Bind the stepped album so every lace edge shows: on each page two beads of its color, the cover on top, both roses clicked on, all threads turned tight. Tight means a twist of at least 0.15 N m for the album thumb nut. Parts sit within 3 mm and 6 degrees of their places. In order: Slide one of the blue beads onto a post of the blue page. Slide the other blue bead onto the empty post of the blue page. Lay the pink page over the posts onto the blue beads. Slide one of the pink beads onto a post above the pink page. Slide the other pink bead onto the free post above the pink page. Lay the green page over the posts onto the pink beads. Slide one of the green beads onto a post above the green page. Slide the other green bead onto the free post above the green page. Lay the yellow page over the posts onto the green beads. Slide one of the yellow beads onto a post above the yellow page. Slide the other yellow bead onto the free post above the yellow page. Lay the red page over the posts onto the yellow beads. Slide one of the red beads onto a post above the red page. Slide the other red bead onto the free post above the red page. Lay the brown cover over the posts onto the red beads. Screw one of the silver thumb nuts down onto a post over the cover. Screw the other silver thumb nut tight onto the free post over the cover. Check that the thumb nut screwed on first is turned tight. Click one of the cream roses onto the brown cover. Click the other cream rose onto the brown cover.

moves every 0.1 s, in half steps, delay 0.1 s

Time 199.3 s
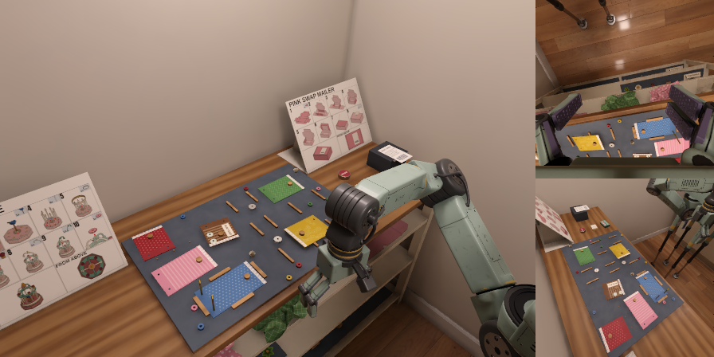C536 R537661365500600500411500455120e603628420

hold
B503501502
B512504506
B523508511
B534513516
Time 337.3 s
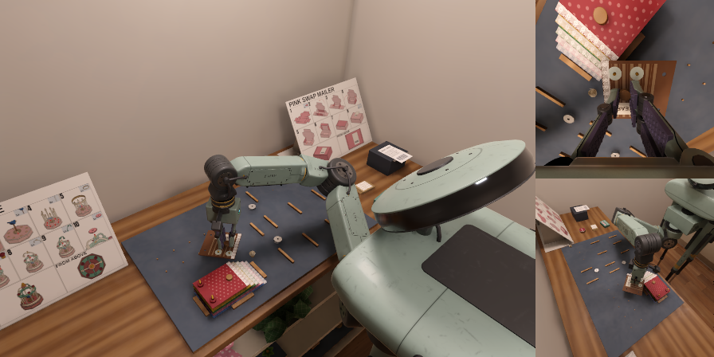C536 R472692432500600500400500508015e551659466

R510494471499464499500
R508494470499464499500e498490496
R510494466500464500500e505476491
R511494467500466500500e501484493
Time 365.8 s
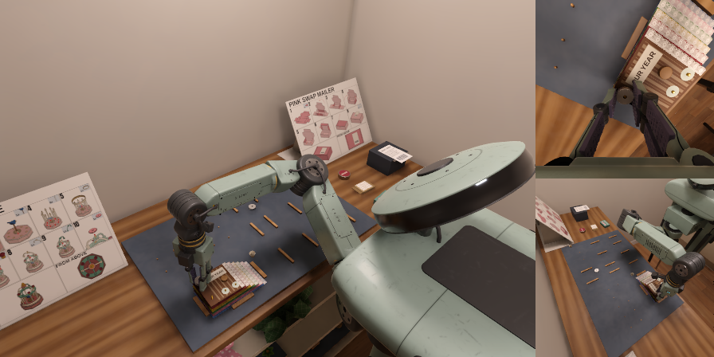C536 R456694402500600500592500461024e529647454

hold
R500500500500500500510
R500500500500500500508
hold
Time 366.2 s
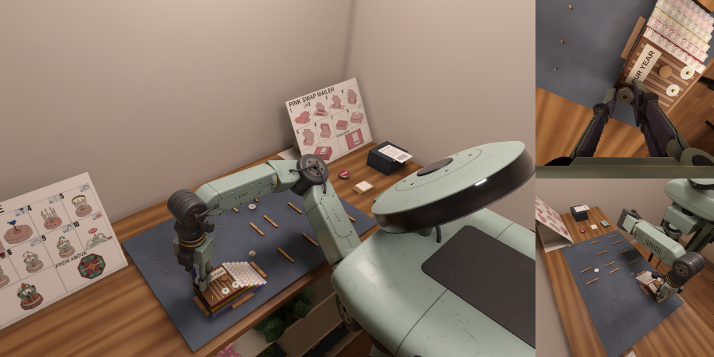C536 R456694402500600500592500461026e529647454

hold
R500500500500484500500
R500500500500444500500
R500500500500410500500
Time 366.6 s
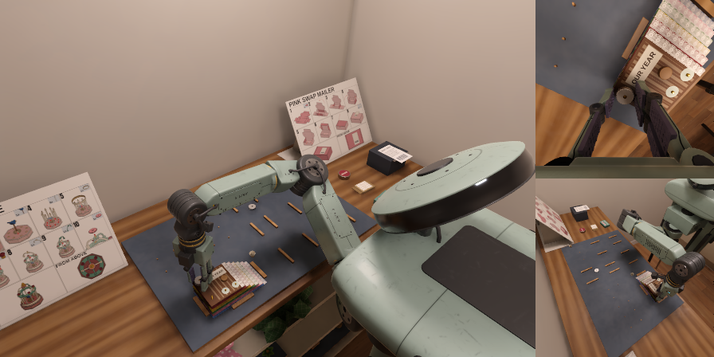C536 R456694402500600500595500470032e528648454

R500500500500398500500e475546513
R500500500500396500500
R500502500500394500500
R500502500501394501500e490516502
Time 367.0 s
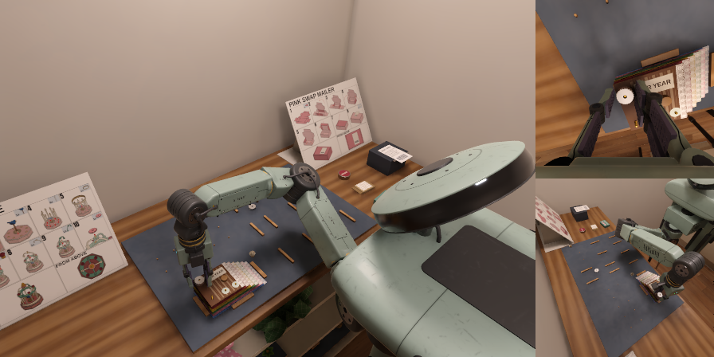C536 R456694402500600499585500553032e523659457

R500500500501396501500
R500500500501398499500e499498499
R500502500501396499500e499500499
R500500500500394500500e503496500
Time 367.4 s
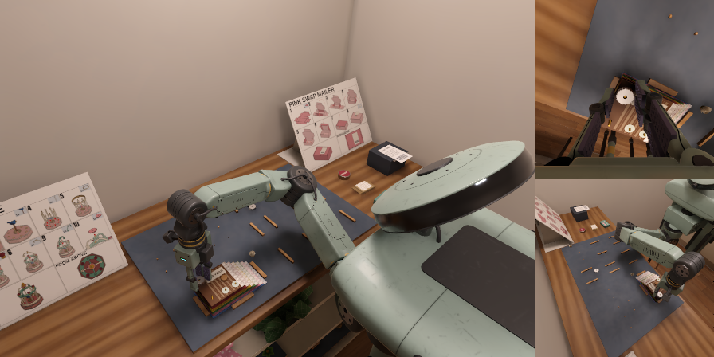C536 R456694402500600500533500594032e522660457

R500500500500396500500e499504501
R500500500500398500500e503496500
R499500499500398500500e499504501
R500500500500396500500e503498500
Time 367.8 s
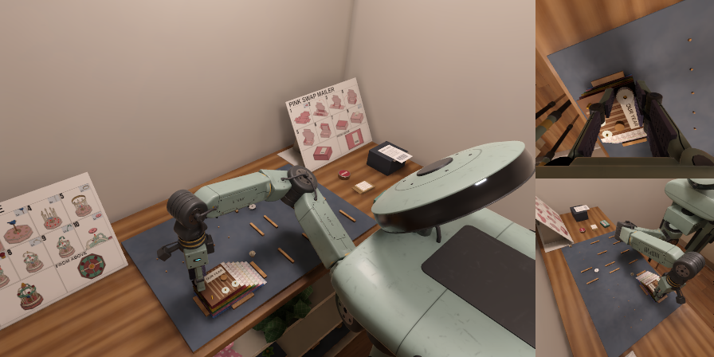C536 R456694402500600500449500586032e522660457

R500502500500394500500e499504501
R500500500500396500500e503496500
R500500500500396500500e500500500
R500500500500396500500e501496499
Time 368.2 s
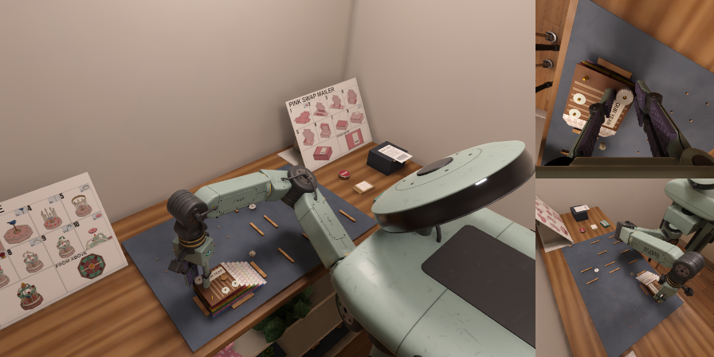C536 R456694402500600500406500533032e522660457

R500500500500396500500e499500499
R500500500500396500500e501496499
R500500500500398500500e497502500
R500500500500396500500e500498500
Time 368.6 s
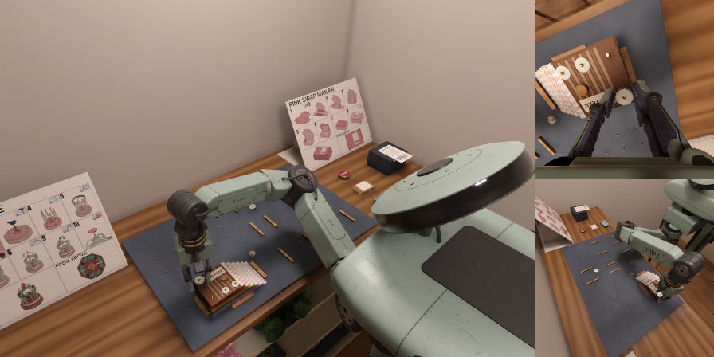C536 R456694402500600500409500458032e523660457

R500502500500394500500e497504500
R500500500500396500500e501498499
R500500500500398500500e499500499
R500500500500398500500e500498500
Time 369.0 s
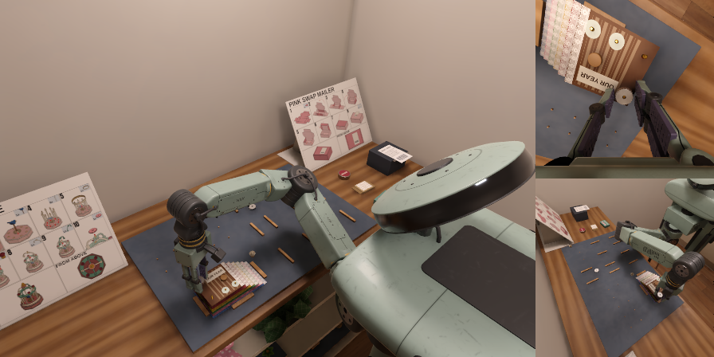C536 R456694402500600500466500406032e522660457

R500500500500396500500
R500500500501412501500
R500502500501454501500
R500500500
